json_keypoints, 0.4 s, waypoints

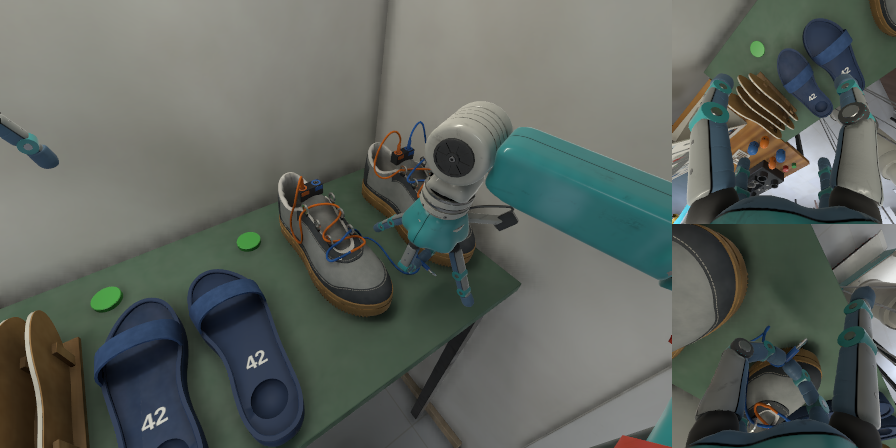R 317 -332 77, 8 0 -100, -9 100 -1, 1, tips 0 -7 112, 86 0 117, 0 8 112, -87 0 116. L 479 88 312, 0 0 -100, 0 -100 0, 126, tips 0 73 123, 73 0 123, 0 -73 123, -73 0 123. Base. Head -36 44. Camera 142 -48 463, 58 -42 -70, -59 -81 0
{"right": {"points": [307.7, -332.6, 196.5, 317.9, -342.8, 76.9, 316.1, -322.1, 76.8], "thumb": [0.0, -6.5, 111.7], "index": [86.2, 0.0, 116.6], "middle": [0.0, 7.6, 111.8], "ring": [-86.7, 0.0, 116.1]}, "left": {"points": [479.5, 88.2, 432.2, 479.3, 15.2, 312.2, 479.3, 161.3, 312.2], "thumb": [0.0, 72.7, 123.1], "index": [72.8, 0.0, 123.1], "middle": [0.0, -72.8, 123.1], "ring": [-72.8, 0.0, 123.1]}, "base": [0.0, 0.0, 0.000], "head": [-0.629, 0.775]}

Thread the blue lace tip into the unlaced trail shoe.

{"right": {"points": [313.8, -333.3, 253.9, 339.6, -343.0, 136.6, 337.8, -323.1, 136.3], "thumb": [0.0, -3.3, 109.4], "index": [90.5, 0.0, 113.2], "middle": [0.0, 2.4, 108.4], "ring": [-87.0, 0.0, 114.9]}, "left": {"points": [479.3, 88.2, 432.2, 479.2, 15.1, 312.2, 479.1, 161.2, 312.3]}}
